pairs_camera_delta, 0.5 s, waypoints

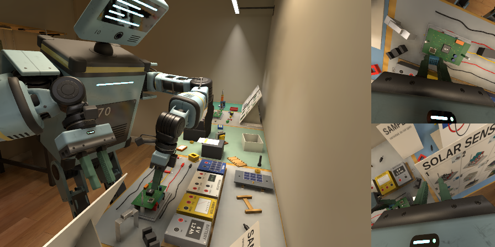R -183 126 466, 40 91 -9, -55 16 -82, 27. L -98 200 701, -25 94 21, 15 -18 97, 21. Base. Camera 505, 5 -96 -29

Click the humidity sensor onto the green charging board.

L: position x=-16 y=+26 z=+1 rotation rx=+2.0 ry=+6.2 rz=+3.2 grip=-21
